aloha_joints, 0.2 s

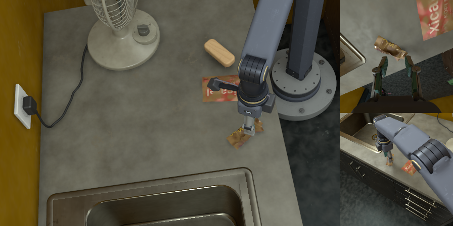R joints -30 62 -17 49 16 71 89, 649 229 51, 0 0 -100, -96 -29 0, 43. Camera 1110 552 1171, -28 -39 -88, -63 76 -14
[-0.515, 1.078, -0.290, 0.853, 0.272, 1.238, 1.558, 0.45]

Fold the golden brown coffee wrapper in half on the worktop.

[-0.514, 1.067, -0.245, 0.884, 0.232, 1.211, 1.349, 0.24]
